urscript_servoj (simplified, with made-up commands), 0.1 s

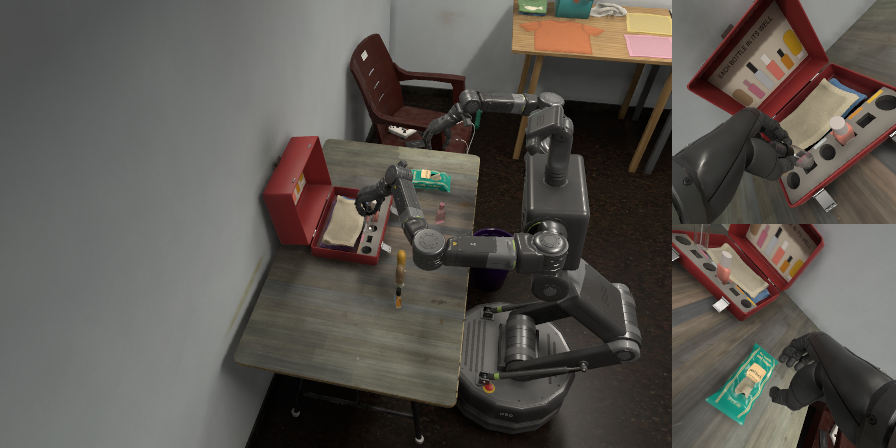R joints 121 99 -106 116 86 -61 7, 410 -442 920, 0 0 -100, 98 20 0, 41, tips 15 19 124, 21 74 125, 4 75 125, -13 75 122, -28 77 110. L joints 93 10 -82 78 53 -77 60, 604 -45 903, 0 1 -100, -99 17 0, 17, tips 15 -30 125, 21 -60 126, 4 -63 125, -13 -56 122, -28 -58 109. Torso joints 214. Base. Camera 335 1354 2257, 19 -68 -71, -97 -24 -4
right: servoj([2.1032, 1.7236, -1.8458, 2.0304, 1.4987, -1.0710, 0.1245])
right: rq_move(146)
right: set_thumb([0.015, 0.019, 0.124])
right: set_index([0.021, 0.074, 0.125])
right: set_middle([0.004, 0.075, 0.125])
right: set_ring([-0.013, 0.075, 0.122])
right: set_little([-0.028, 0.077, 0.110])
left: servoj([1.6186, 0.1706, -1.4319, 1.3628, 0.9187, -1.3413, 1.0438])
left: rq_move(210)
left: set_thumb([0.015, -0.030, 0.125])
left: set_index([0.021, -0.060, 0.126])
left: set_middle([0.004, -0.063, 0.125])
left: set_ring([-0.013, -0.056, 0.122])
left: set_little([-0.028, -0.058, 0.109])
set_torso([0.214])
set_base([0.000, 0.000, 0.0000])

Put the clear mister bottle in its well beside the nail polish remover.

right: servoj([2.1035, 1.7234, -1.8456, 2.0312, 1.4985, -1.0711, 0.1255])
right: rq_move(147)
right: set_thumb([0.014, 0.019, 0.124])
right: set_ring([-0.013, 0.075, 0.121])
left: servoj([1.6059, 0.0901, -1.4377, 1.2943, 0.8919, -1.3351, 1.0615])
left: rq_move(250)
left: set_thumb([0.016, -0.043, 0.121])
left: set_index([0.020, -0.050, 0.123])
left: set_middle([0.004, -0.059, 0.123])
left: set_ring([-0.013, -0.055, 0.122])
left: set_little([-0.028, -0.059, 0.109])
set_base([0.000, 0.000, -0.0003])
